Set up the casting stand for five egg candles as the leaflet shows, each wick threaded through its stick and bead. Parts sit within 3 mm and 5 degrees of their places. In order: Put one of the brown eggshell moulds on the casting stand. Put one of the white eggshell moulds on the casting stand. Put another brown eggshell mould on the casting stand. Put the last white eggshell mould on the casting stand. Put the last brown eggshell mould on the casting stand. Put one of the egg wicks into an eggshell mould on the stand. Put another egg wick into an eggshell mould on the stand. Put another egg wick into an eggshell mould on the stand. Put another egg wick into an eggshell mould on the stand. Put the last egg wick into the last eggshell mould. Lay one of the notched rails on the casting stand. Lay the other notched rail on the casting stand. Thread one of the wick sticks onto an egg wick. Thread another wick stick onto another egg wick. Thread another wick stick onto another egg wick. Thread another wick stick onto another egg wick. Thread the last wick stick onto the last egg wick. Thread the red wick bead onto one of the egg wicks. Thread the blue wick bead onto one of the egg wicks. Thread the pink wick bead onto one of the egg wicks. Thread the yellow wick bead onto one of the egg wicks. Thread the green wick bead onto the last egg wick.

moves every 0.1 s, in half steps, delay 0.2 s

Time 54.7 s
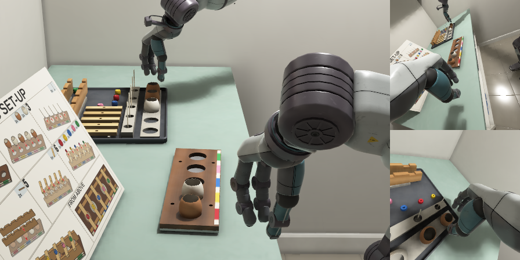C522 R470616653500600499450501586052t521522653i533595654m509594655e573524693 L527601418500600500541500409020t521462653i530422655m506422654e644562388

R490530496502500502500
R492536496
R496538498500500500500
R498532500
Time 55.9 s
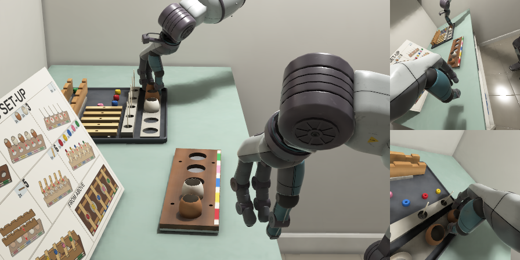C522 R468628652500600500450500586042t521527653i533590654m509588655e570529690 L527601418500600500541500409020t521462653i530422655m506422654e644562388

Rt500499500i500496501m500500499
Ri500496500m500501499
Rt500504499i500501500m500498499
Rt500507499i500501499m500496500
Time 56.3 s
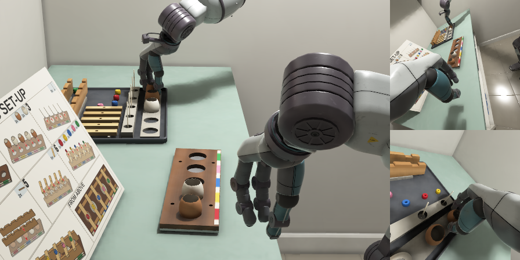C522 R468628652500600500450500586039t522527654i533586655m509586654e570529690 L527601418500600500541500409020t521462653i530422655m506422654e644562388

hold
Ri500499500
Rt500504499
R500500502
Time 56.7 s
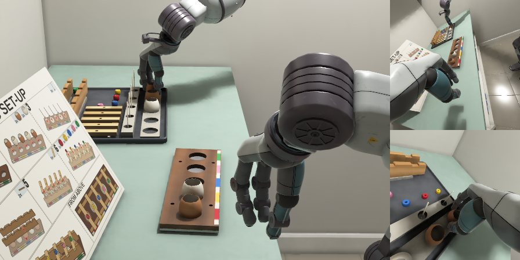C522 R468628652500600500450500586037t522529653i534587654m509586655e570529690 L527601418500600500541500409020t521462653i530422655m506422654e644562388

hold
hold
hold
R500494500e498490502
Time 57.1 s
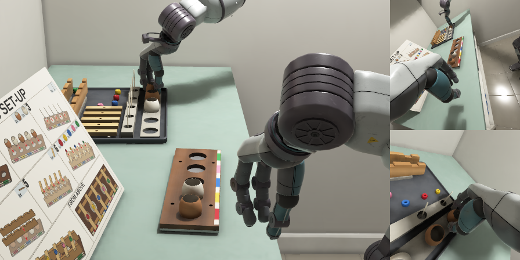C522 R468628652500600500450500586037t522529653i534586655m509586655e570529690 L527601418500600500541500409020t521462653i530422655m506422654e644562388

R500484500
R500466498
R500452496
R504446486500496500500
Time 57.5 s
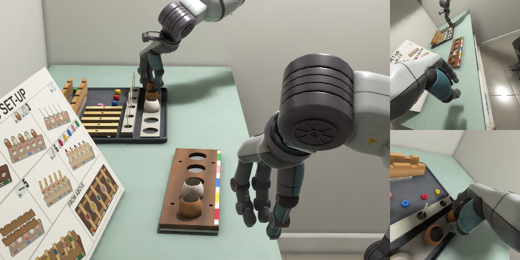C522 R469625652500600500450500586037t522529653i534586655m509586655e570527691 L527601418500600500541500409020t521462653i530422655m506422654e644562388

R509446474500494500500
R509448456500492500500
R512460438500488498500
R516480418500484498500e482498487
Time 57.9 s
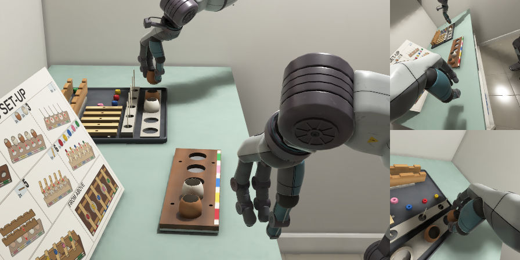C522 R470612646499600500446499584037t522529653i534586655m509586655e572524692 L527601418500600500541500409020t521462653i530422655m506422654e644562388

R519494407500482500500e477504481
R521502399500482500500e471510475
R525508395500480498500e467516471
R523510395500480498500e465518469
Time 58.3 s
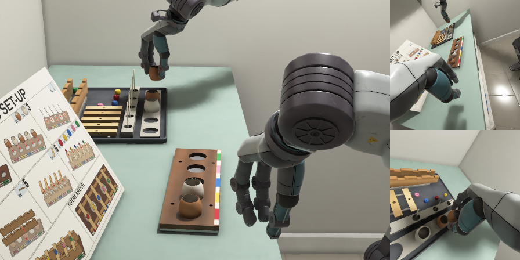C522 R473609630499600500437499578037t522529653i534586655m509586655e567525689 L527601418500600500541500409020t521462653i530422655m506422654e644562388

R523510395500480498500e463518465
R523508393500480500500e463518463
R523508393498480500500e463520459
R525510395498478498500e461522457
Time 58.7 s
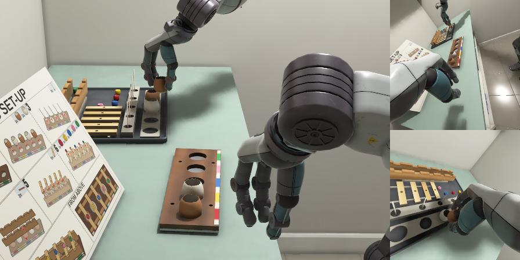C522 R479611607500600501426499567037t522529653i534586655m509586655e559529681 L527601418500600500541500409020t521462653i530422655m506422654e644562388

R523508395500478500500e459520453
R523508395500480500500e460520447
R521504393498480500500e460520445
R525510395498480498500e460522441
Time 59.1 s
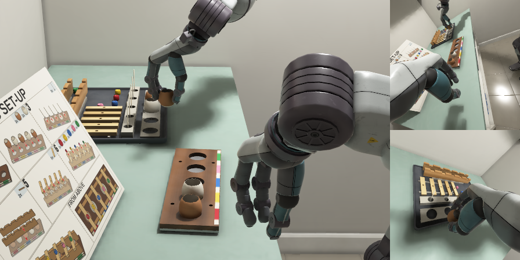C522 R485613580500600501415499553037t522529653i534586655m509586655e550533670 L527601418500600500541500409020t521462653i530422655m506422654e644562388

R525512395500480498500e460524439
R521504395500480500500e462518435
R523508395498480500500e464518431
R525510393498478500500e466520429
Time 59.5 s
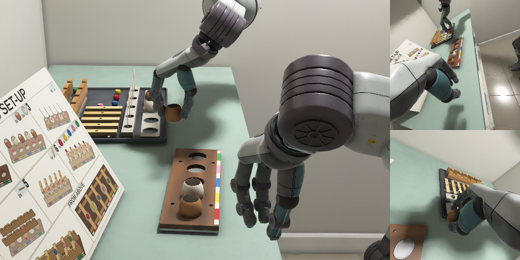C522 R489614560500600500409500541037t522529653i534586655m509586655e541538656 L527601418500600500541500409020t521462653i530422655m506422654e644562388

R525508393498478500500e468520427
R523506395500480500500e470518423
R523508397500480500500e472516421
R523508397498480500500e476514423
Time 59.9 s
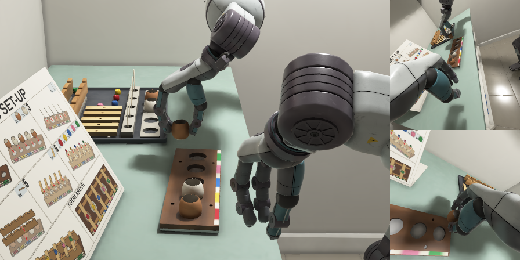C522 R494616536501600500404500526037t522529653i534586655m509586655e534542640 L527601418500600500541500409020t521462653i530422655m506422654e644562388

R521508403498482500500e480514427
R519508417498484500500e486512436
R516512432498486500500e490512448
R511512452498490500500
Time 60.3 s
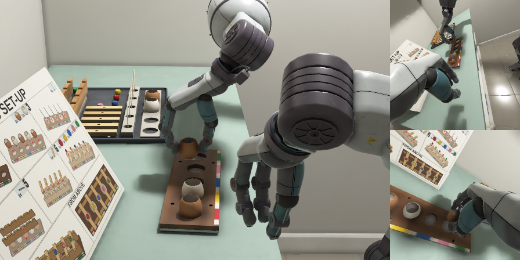C522 R499618515501600500401501512037t522529653i534586655m509586655e529545624 L527601418500600500541500409020t521462653i530422655m506422654e644562388

R507512468500494500500
R504508484
R502508494498498502500
R500508500
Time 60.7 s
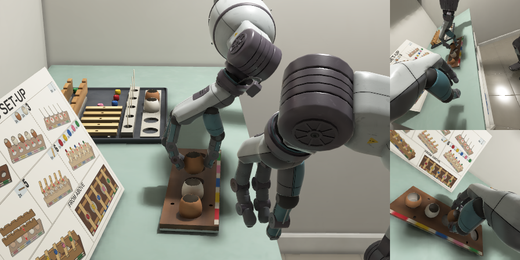C522 R501621505501600500400501506037t522529653i534586655m509586655e528547617 L527601418500600500541500409020t521462653i530422655m506422654e644562388

R500506502500500500500
hold
R500500500
hold
